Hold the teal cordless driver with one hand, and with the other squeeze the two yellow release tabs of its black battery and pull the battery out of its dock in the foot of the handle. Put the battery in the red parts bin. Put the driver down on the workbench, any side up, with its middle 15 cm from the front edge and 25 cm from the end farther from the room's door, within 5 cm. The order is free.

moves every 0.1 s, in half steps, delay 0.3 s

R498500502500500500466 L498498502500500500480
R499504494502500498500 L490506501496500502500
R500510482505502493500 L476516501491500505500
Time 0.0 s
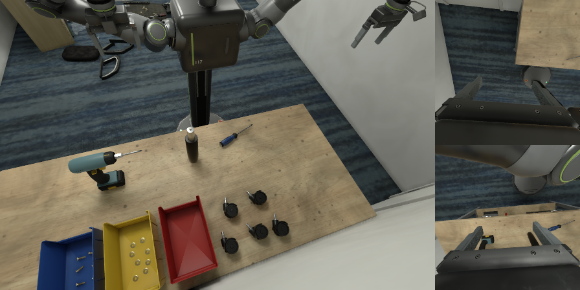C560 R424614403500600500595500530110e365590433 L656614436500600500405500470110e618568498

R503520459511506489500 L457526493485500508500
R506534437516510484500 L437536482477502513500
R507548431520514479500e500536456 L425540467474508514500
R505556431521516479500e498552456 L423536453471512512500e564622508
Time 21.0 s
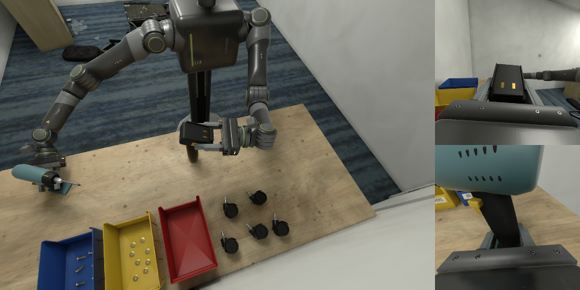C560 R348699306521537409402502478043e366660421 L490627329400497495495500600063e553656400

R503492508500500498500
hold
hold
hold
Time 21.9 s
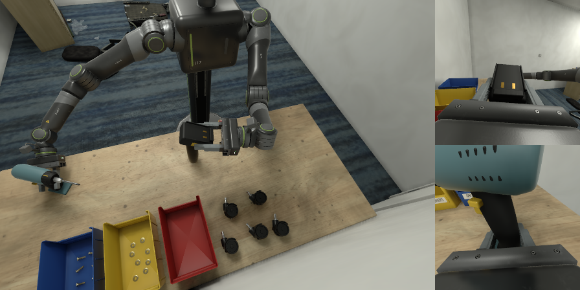C560 R348699306521537409402502478043e366660421 L490627329400497495495500600063e553656400

hold
R502498504
hold
R501496508500500502500
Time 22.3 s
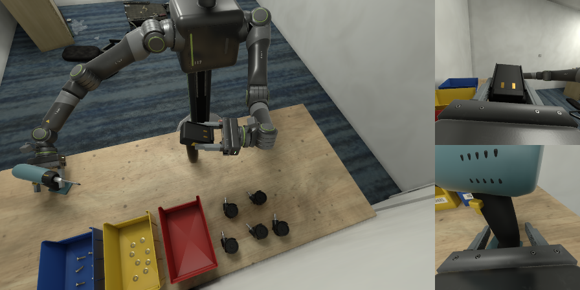C560 R348699306521537409403502478083e366660421 L490627329400497495495500600063e553656400

R499496520501500506500
R494494535
R489480556498498502500
R491468570498498498500
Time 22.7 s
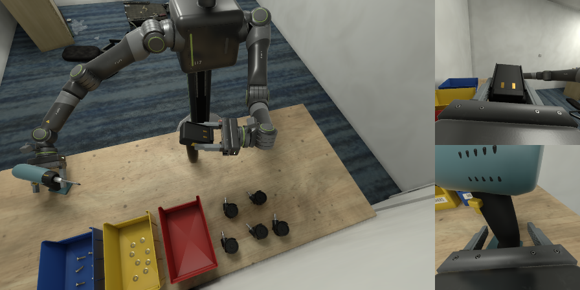C560 R348699306521537410403501478086e365659422 L490627329400497495495500600063e553656400

R507468570497494494500
R530470563495490491500
R563470548492484485500
R591470535487478479500
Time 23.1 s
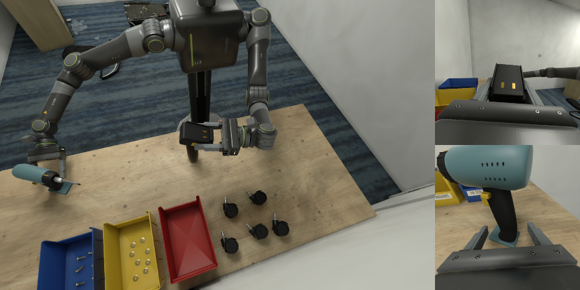C560 R346696318522537410403500477086e358647434 L490627329400497496496500600063e552656400

R609464520481472474500
R618458507479470475500
R621450500479468477500
R621442498477464479500
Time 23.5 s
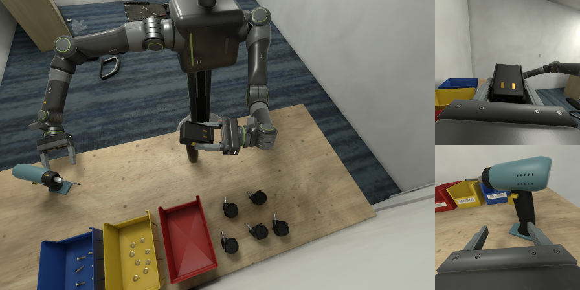C560 R361690327538526412408510463086e356641439 L490627329400497495495500600063e553656400

R621434498479460480500
R619430503482458482500
R618426507484456484500
R614424509486454486500
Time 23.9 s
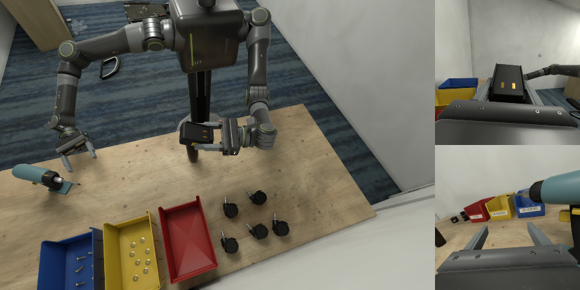C560 R384681326560506420421517442086e358647437 L490627329400497495495500600063e553656400

R612424510488454487500
R612422510489456491500
R610422508489458495500
R608422508490460497500
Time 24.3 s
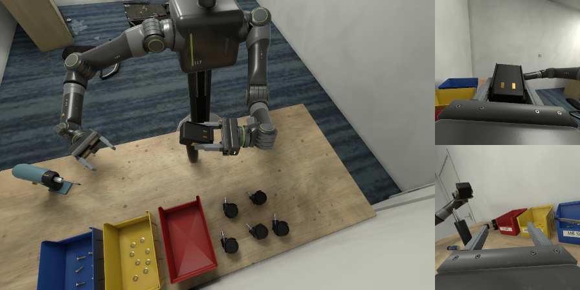C560 R414663326585487449451516414086e364657425 L490627329400497495495500600063e553656400

R608422506488464502500
R606424506488466504500
R598426508489470506500
R588432507489476507500
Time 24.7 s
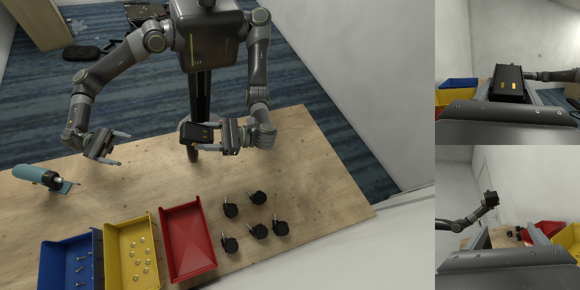C560 R438646327596481479481510402086e374664409 L490627329400497495495500600063e552656400

R566448508491484507500
R539466507495492505500
R517482506
hold
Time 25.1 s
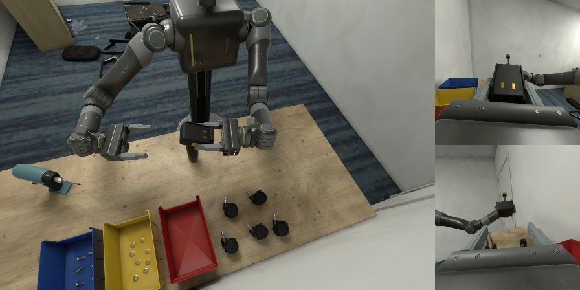C560 R459631328599485502502501400086e388665392 L490627329400497495495500600063e552656400

hold
hold
hold
hold
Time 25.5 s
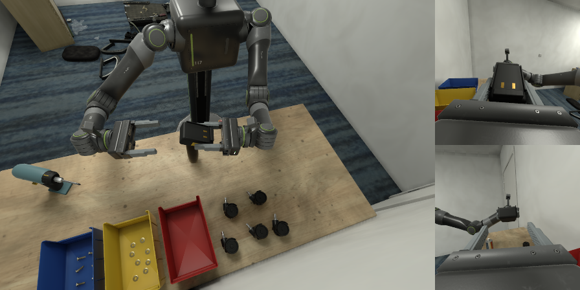C560 R462628328599486504504500400086e389665391 L490627329400497495495500600063e552656400

R501498504
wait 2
R502498504
R513494504
R527488505
R549484506
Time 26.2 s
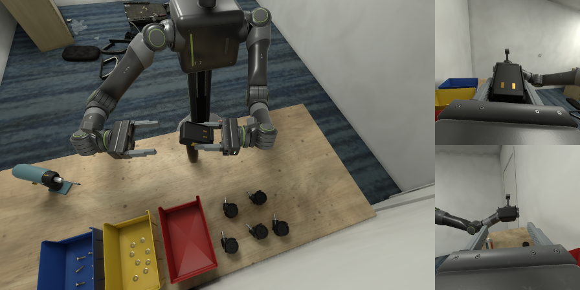C560 R462629328599486504504500400086e389665391 L490627329400497495495500600063e552656400

R565482506
R571484505
R569486507
R557488507
